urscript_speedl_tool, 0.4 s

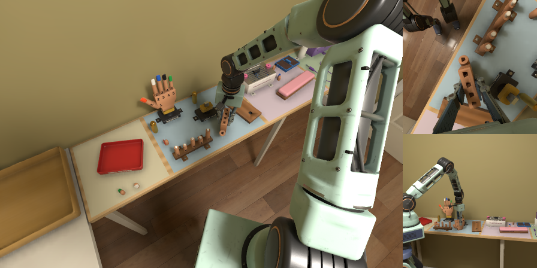R 100 659 503, -1 100 0, -97 -1 23, 25. Base. Camera 728, 0 84 55, 100 0 0

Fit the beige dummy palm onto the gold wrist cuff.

speedl(in_tool([-0.006, 0.011, -0.054, 0.00, 0.00, 0.10]), a=5)
rq_move(252)
set_base([0.000, 0.000, 0.000])
